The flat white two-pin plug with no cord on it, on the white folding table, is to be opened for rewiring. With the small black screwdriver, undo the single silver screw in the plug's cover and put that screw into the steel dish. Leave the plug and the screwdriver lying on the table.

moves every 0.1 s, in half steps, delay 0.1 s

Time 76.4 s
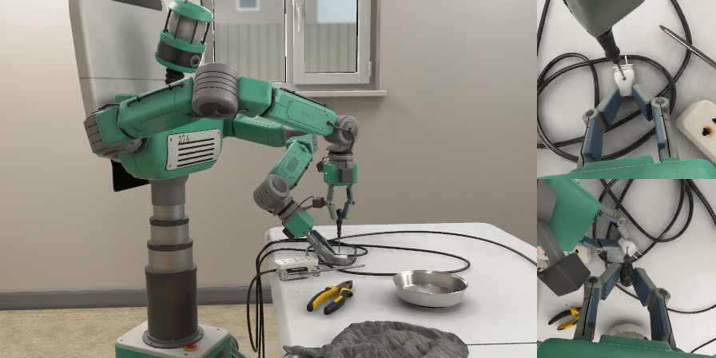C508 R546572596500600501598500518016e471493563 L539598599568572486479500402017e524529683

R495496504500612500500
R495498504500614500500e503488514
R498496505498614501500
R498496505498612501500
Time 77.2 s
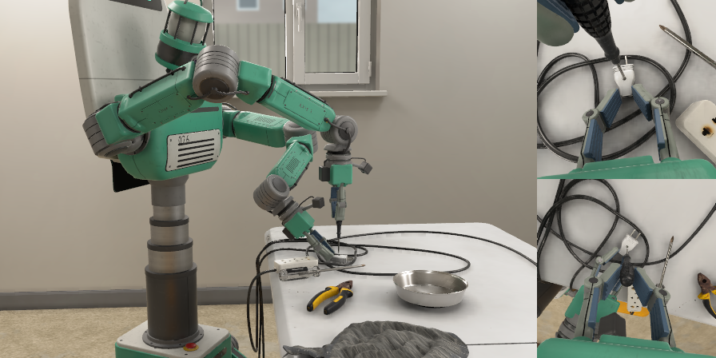C508 R545572597500600501508501400016e471484571 L539598599568572486479500402017e524529683

R500496506500612500500e506486528
R500496506498612501500
R500496504498612501500
R501496504500612500500e506490532 L499498503
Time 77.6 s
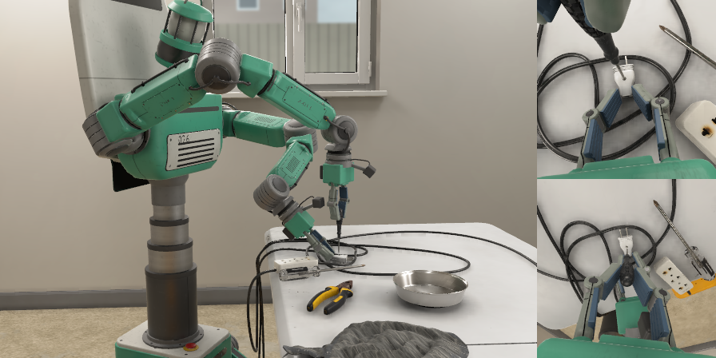C508 R545572598500600500432500427016e472479577 L539598599568572486479500402017e524529683

R503496503499612498500
R501498502500614500500
R503496501500614500500e507494536
R503496501500612500500
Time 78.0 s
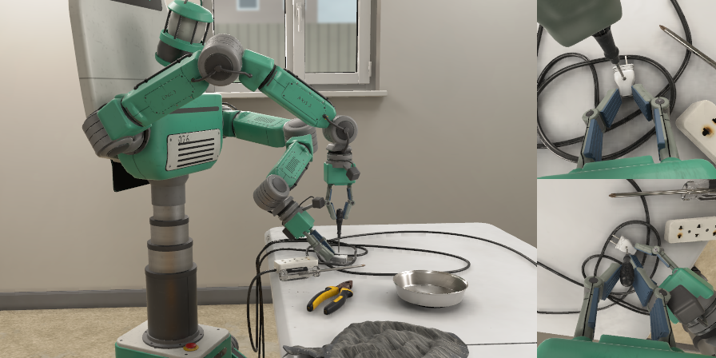C508 R546572598500600500400500502016e473475585 L539598599568572485479500402017e524529683

R502496499498612501500e507500536
R500496500498612501500
R498498501500604500500
R498504501499566498500
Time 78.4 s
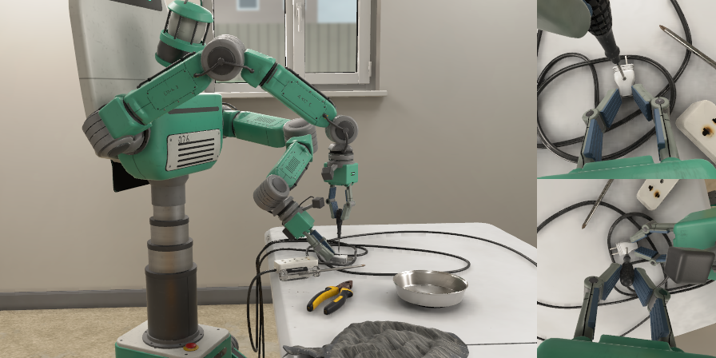C508 R546572598500600500433500575016e474473593 L539598599568572485479500402017e524529683

R499510503499518498500
R497510503500458500500
R497502503500412500500e504518460
R495502504500390500500
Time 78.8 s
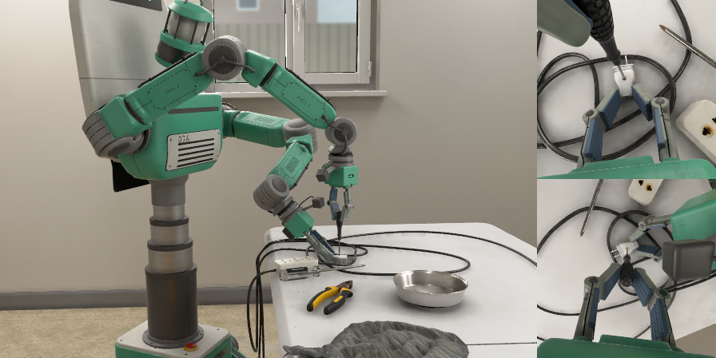C508 R546574598500600500432500573016e474473596 L539598599568572485479500402017e524529683

R494502502501384502500
R494502502501384502500e502524454
R494502502500384500500
R494502500500384500500
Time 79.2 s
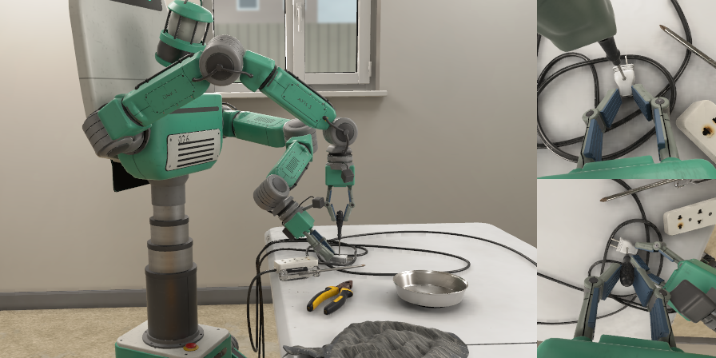C508 R546574598501600500400501499016e473475587 L539598599568572485479500402017e524529683

R494502500501384502500e502532454
R494502500501384502500
R496502500501386502500
R496502500500384500500e501534463
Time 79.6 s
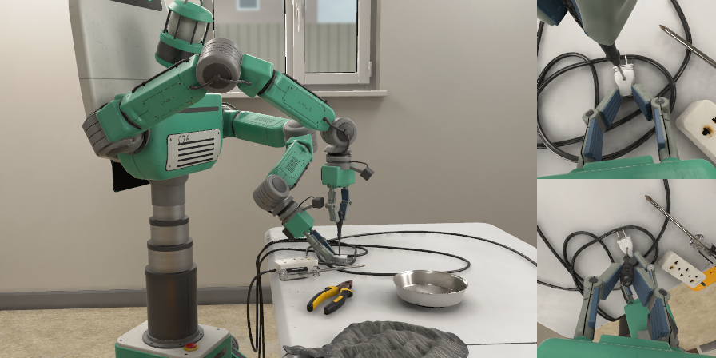C508 R545574598501600500433501425016e472478579 L539598599568572485479500402017e524529683

R495502498500384500500
R497502497500384500500
R497502497499384503500e504536473
R497502499498386501500
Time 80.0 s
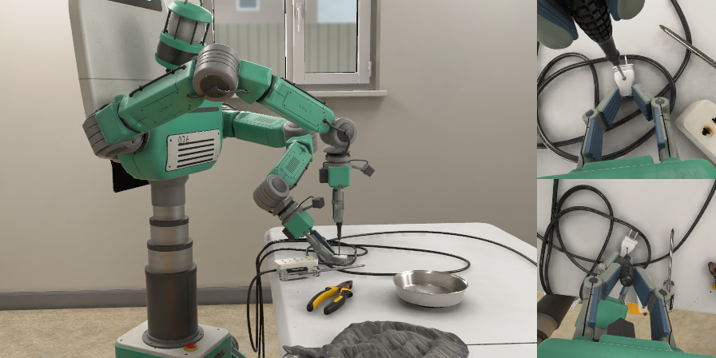C508 R545574597501600501511500401016e471483572 L539598599568572486479500402017e524529683

R499502498500386500500
R499502498500384500500e505538479
R499502498498384501500
R500502500498384501500
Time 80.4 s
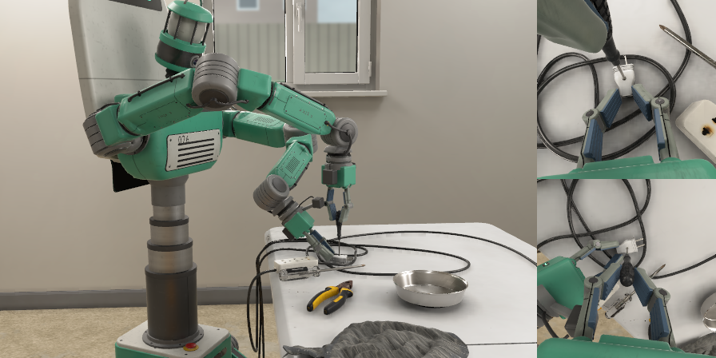C508 R545574597500600500581500441016e471488567 L539598599568572485479500402017e524529683

R502502499500384500500e504536483
R502502499501384502500
R502502499501386502500
R501502502500386500500e505530492
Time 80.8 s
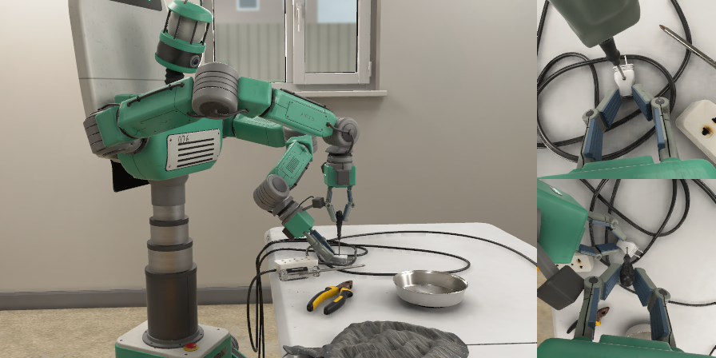C508 R546573597500600500598500520016e471493564 L539598599568572486479500402017e524529683

R501502502500384500500
R501502502500384500500
R500502504500384500500e505528496
R500502504500384500500
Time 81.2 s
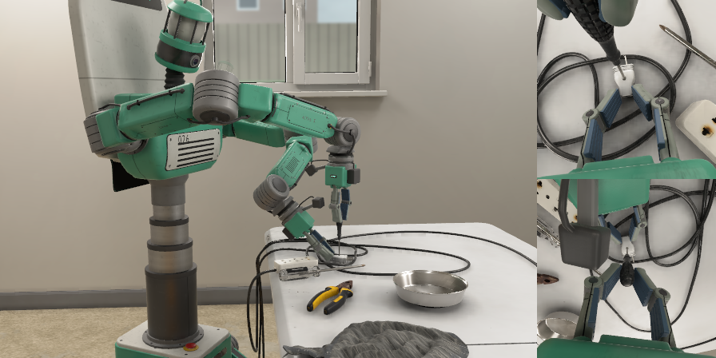C508 R546573597500600500551500586016e472497562 L539598599568572486479500402017e524529683

R500502504500392500500
R499502503500432500500
R499502503500472500500
hold
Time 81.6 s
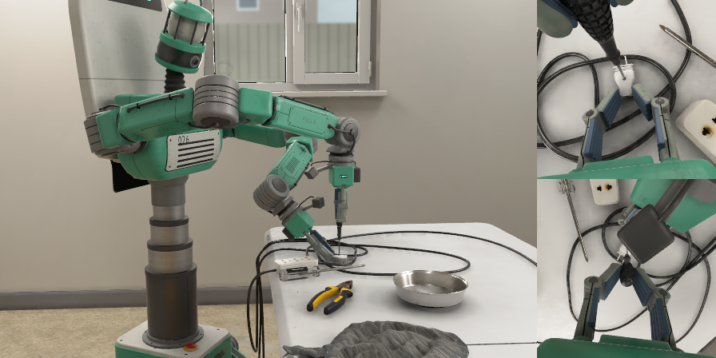C508 R546573597500600500493500600016e472499562 L539598599568572486479500402017e524529683

hold
R498494501e501510497
R498488501500508500500e502506499
R497488499500546500500e501498502
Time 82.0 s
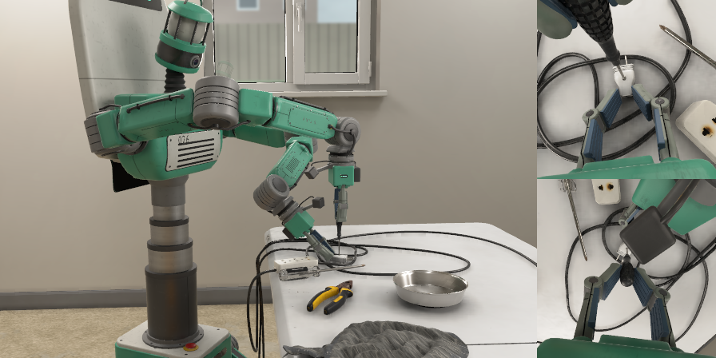C508 R546573597500600500492500600016e472500561 L539598599568572485479500402017e524529683

R497490499500588500500e502492506
R498494501500608500500e503492507
R498496501500612500500
R496496500498612501500
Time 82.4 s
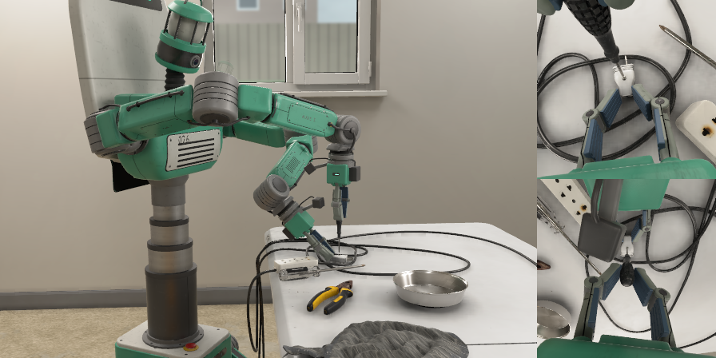C508 R546572597500600500553500585016e471498562 L539598599568572485479500402017e524529683

R496496500498612501500e501488508
R496496501500612500500
R494498502500614500500
R494496502500614500500e502486512
